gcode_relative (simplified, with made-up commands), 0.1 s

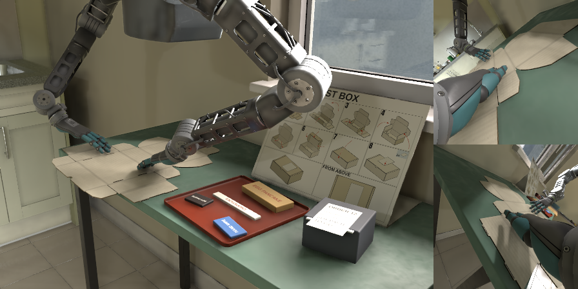R 154 -365 778, -9 10 -99, -64 76 13, 30, tips 56 104 75, 26 143 97, 5 153 102, -17 145 97. L 17 10 780, 3 -12 -99, -18 98 -12, 29, tips 55 -104 75, 27 -143 97, 4 -153 103, -17 -145 97. Base. Camera 507 1123 1330, -48 -81 -33, -86 51 0

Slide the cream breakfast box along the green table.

T1 G91 G1 X4.3 Y-1.1 Z0.1 A0.0 B0.0 C0.0 S29.5
T2 G91 G1 X2.3 Y-1.1 Z0.2 A0.0 B0.0 C0.0 S28.4
